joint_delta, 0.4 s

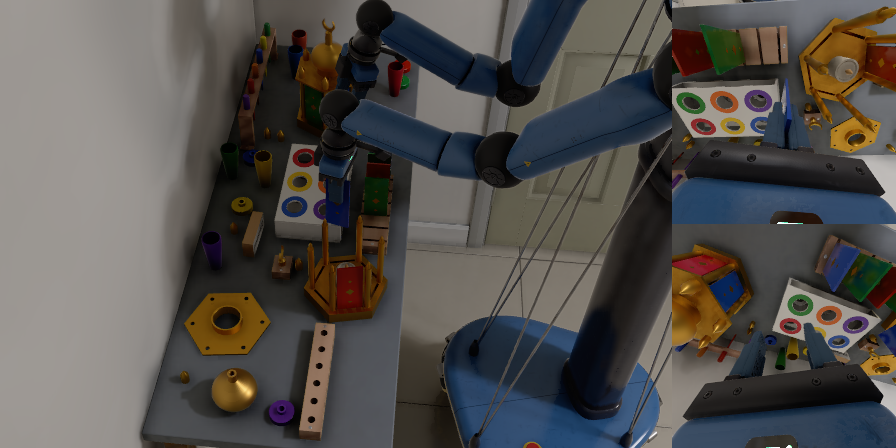R joints 23 4 112 0 -102 -36, 467 -379 213, 23 -9 -97, -21 97 -14, 54. L joints -38 36 58 0 -93 9, 529 -132 170, 1 -2 -100, 48 88 -1, 8. Torso joints 815. Base. Camera 724 1082 1404, -11 -67 -73, -99 16 0

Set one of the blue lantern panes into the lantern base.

R499500501500500501500 L586599329499579264492 B500500500
